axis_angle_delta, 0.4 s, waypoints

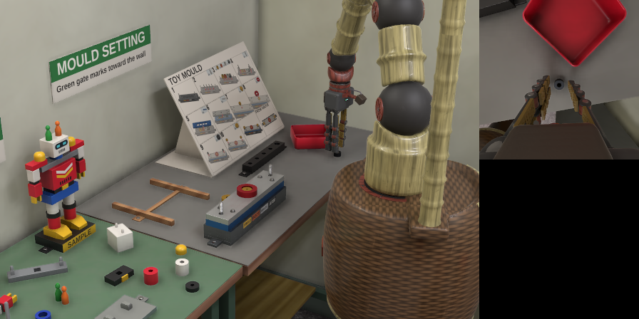R 191 -586 42, 0 0 -100, -53 -85 0, 38. Base. Camera 149 1698 1017, 14 -90 -42, -99 -15 0

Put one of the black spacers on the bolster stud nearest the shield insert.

position: 0.0 0.0 -1.3; rotation: -0.45 -0.64 0.62 0.8
base: 0.0 0.0 0.0
